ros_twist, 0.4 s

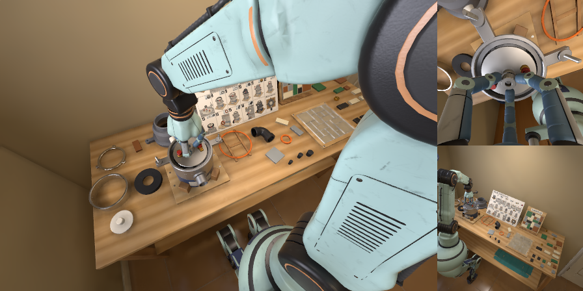R 347 140 190, 0 1 -100, -81 -58 -1, 26, tips 0 -25 146, 17 9 146, -17 9 145. Base. Camera 42 180 637, 50 -23 -83, -42 -91 0

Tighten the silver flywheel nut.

twist: {linear: {x: 0.000, y: 0.000, z: 0.005}, angular: {x: 0.00, y: 0.00, z: 0.00}}
gripper: {position: 0.034}
thumb: {thumb_x: 0.000, thumb_y: -0.001, thumb_z: 0.003}
index: {index_x: 0.011, index_y: 0.008, index_z: 0.002}
middle: {middle_x: -0.010, middle_y: 0.008, middle_z: 0.003}
cmd_vel: {linear: {x: 0.000, y: 0.000}, angular: {z: 0.000}}
